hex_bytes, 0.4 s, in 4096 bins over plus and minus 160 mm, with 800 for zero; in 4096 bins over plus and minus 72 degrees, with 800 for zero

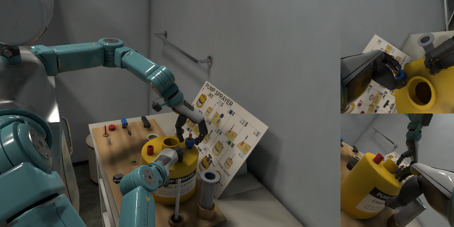R 30 545 662, 27 83 48, 40 -55 73, 70, tips 15 4 124, 24 89 126, 6 90 125. L 86 500 770, -1 100 0, -100 -1 8, 35, tips 16 -22 124, 24 -72 125, 7 -72 125. Base. Camera 696, 2 47 88, 100 -5 0

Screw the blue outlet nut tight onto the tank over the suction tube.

8008008008008008006C58008008008008008008008008008027EF7FE7FF8012E3A32800800800800800800800800800800800800
